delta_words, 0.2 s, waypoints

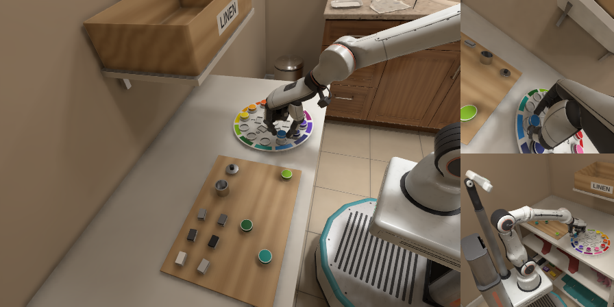R 106 581 632, -1 100 -1, -92 -1 39, 14, tips 21 42 176, 22 90 178, 9 64 89, -14 61 79, -31 59 73. Camera 1438, -8 72 69, 99 11 0

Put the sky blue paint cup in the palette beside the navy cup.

R down 10 tipaway 0 close 14t501508498i501492498m500500500r500500500l501500500
